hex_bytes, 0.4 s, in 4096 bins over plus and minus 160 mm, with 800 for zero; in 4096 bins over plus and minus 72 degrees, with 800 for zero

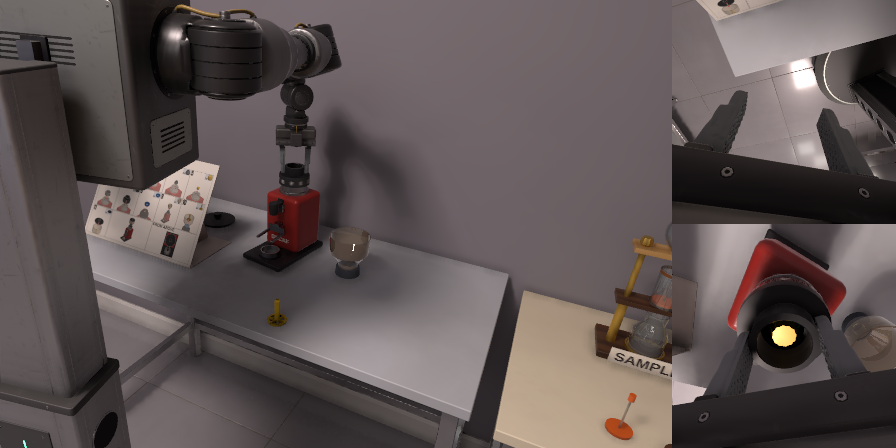R -92 441 1328, 0 100 0, 99 0 13, 57. L -663 357 1192, 0 100 0, 60 0 -80, 66. Base. Camera 703, 3 42 91, 100 -6 0

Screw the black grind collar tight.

7F87FB8037FC7F6D51877800800800800800800655800800800
